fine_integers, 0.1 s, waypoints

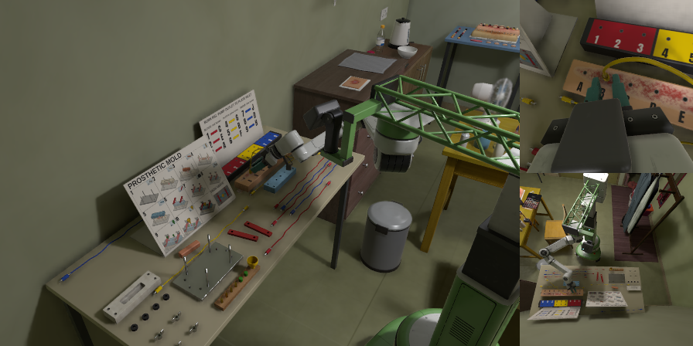R 897 143 65, 55 47 -69, 65 -76 1, 23. Base. Camera -275 1103 1086, 63 -53 -57, -65 -76 -1
89711,14259,6530,-25002,-9327,-10708,2309,0,0,0

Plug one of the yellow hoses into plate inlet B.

87820,11848,7650,-25054,-9322,-10611,2580,-16,-18,0
